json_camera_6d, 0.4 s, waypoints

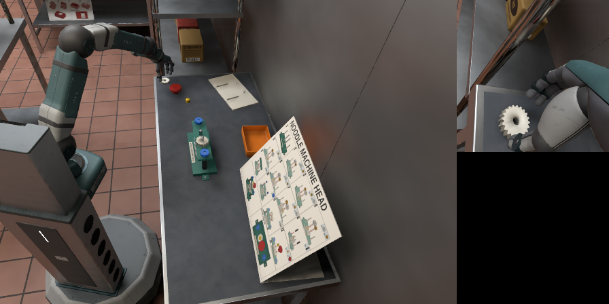R -309 -373 1462, -7 68 73, 44 -64 63, 55, tips 15 12 125, 24 82 125, 6 82 125. Base. Camera 883, 7 -68 -73
{"arm": {"position": [-0.309, -0.373, 1.462], "rotation": [-0.897, -0.364, 0.251, 0.437, -0.641, 0.631], "gripper": 0.055, "thumb": [0.015, 0.012, 0.125], "index": [0.024, 0.082, 0.125], "middle": [0.006, 0.082, 0.125]}, "base": [0.000, 0.000, 0.000]}

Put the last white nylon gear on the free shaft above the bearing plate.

{"arm": {"position": [-0.311, -0.355, 1.481], "rotation": [-0.897, -0.365, 0.248, 0.436, -0.642, 0.631], "gripper": 0.055, "thumb": [0.015, 0.011, 0.125], "index": [0.024, 0.082, 0.125], "middle": [0.006, 0.082, 0.125]}, "base": [0.000, 0.000, 0.000]}
